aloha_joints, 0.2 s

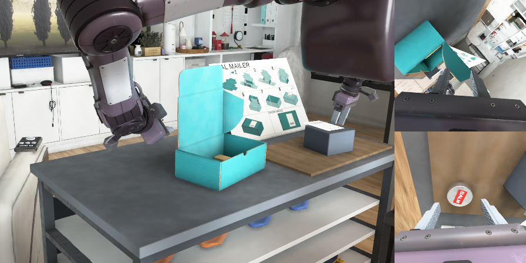R joints 68 63 -105 42 -44 24 69, 497 -624 58, 25 5 -97, -20 98 0, 80. L joints 48 71 -91 102 8 26 9, 493 159 179, 47 -83 -29, 69 15 71, 40. Torso joints 829. Base. Camera -392 796 462, 74 -62 -27, -64 -77 2
[0.831, 1.244, -1.587, 1.789, 0.132, 0.450, 0.153, 0.36, 1.190, 1.098, -1.838, 0.727, -0.759, 0.417, 1.202, 0.73, 0.829, 0.000, 0.000, 0.000]

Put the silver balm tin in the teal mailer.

[0.831, 1.244, -1.587, 1.789, 0.133, 0.450, 0.153, 0.36, 1.117, 1.040, -1.828, 0.643, -0.703, 0.451, 1.213, 0.73, 0.829, 0.000, 0.000, 0.000]
